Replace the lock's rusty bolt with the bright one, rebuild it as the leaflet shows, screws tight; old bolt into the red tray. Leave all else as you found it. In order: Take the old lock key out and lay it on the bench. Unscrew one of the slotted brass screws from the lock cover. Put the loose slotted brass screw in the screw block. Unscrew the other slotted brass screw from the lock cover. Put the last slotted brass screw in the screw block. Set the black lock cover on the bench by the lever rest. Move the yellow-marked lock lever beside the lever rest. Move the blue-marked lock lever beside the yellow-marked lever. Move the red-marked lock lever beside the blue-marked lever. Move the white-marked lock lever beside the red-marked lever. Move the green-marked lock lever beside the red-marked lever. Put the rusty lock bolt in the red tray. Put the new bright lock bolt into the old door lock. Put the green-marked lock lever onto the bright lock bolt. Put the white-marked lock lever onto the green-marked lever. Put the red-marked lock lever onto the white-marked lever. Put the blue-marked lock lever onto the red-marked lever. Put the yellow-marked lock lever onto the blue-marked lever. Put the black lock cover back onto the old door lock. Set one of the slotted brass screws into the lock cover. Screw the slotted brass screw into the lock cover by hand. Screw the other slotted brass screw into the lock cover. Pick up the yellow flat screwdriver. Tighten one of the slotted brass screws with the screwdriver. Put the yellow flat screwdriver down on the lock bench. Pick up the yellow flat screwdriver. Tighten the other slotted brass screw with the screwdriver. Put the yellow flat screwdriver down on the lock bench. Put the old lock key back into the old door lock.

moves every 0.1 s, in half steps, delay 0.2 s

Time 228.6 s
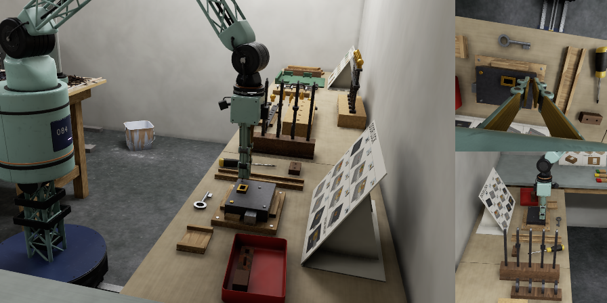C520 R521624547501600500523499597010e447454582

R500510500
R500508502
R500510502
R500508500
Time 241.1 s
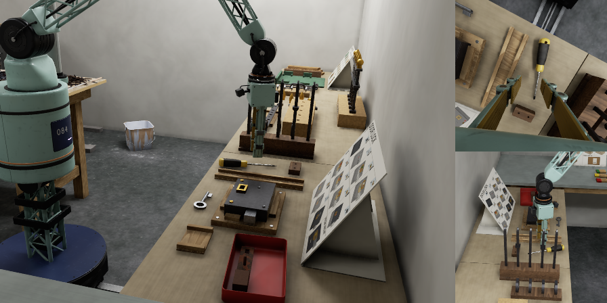C520 R533626604500600500493500600056e457452617

B491500500
B477500500
B463500500
B457500500
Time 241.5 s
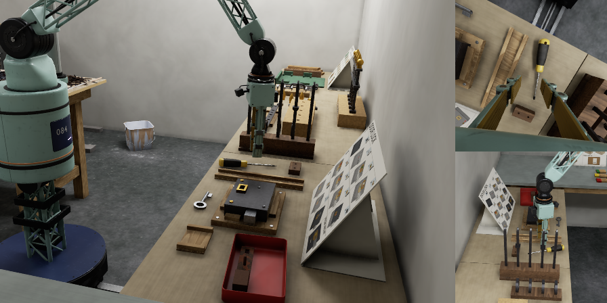C520 R533626604500600500493500600056e456452618

B461500500
B474500500
hold
hold
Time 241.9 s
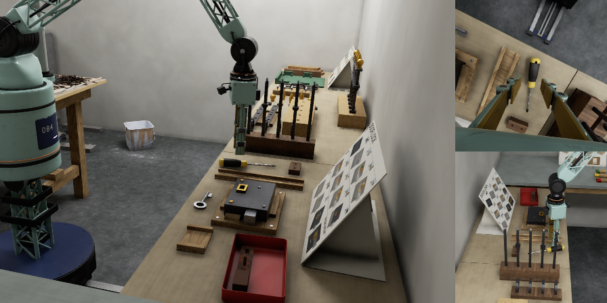C520 R516626608500600500493500600056e440452621

hold
hold
hold
hold
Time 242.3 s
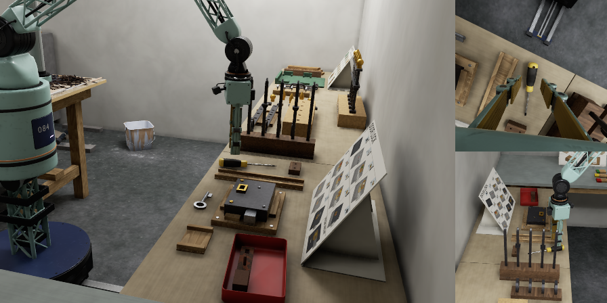C520 R514626608500600500493500600056e438452622

hold
R500514500
R498528500500502500500
R498540500
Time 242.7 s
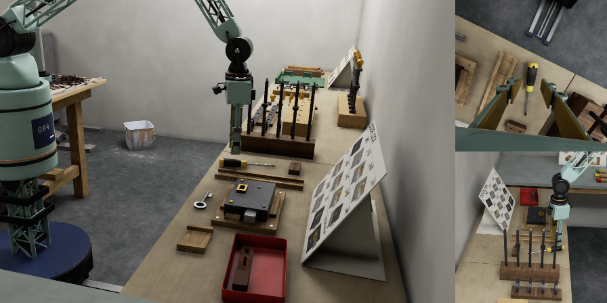C520 R514626608500600500493500600056e438452622

R500544500
R500546500
R500540500
R500526500
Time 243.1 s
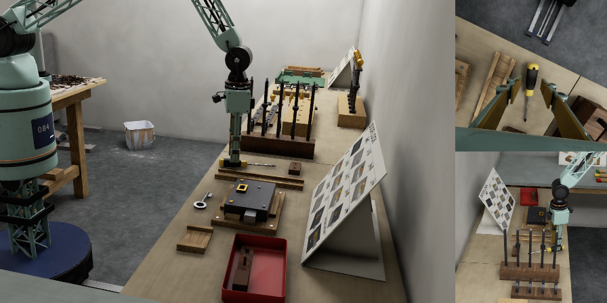C520 R514635608500600500494500600056e441457621

R500518500
hold
hold
hold
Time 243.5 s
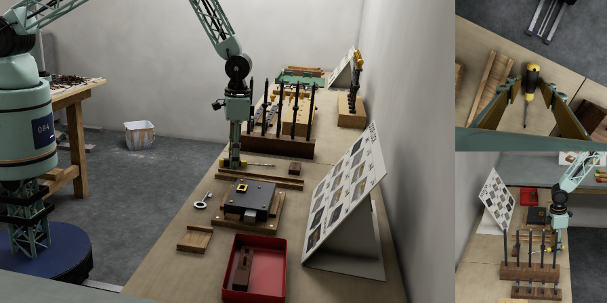C520 R514640608500600500494500600056e444462621

R500500500
R500500500500500500460
R500500500500500500460
R500500500500500500460
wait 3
R500500500500500500460
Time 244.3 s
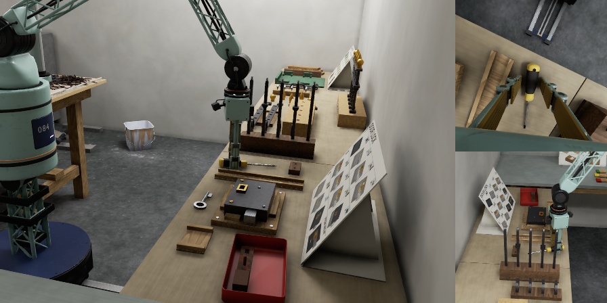C520 R514640608500600500494500600056e444462621

R500500500500500500460
R500500500500500500467
hold
R500498502
